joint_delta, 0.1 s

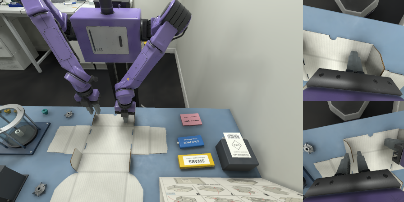R joints 144 -5 28 113 -9 -36 50, 421 -56 84, 1 6 -100, 0 100 6, 24. L joints 124 14 33 113 -52 -40 76, 424 90 15, 0 -9 -100, 1 100 -9, 0. Torso joints 701. Base. Camera 883 211 655, -68 2 -73, 1 100 2

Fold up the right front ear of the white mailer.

R602480506609482566522531 L570550526536562431487500 B500500500
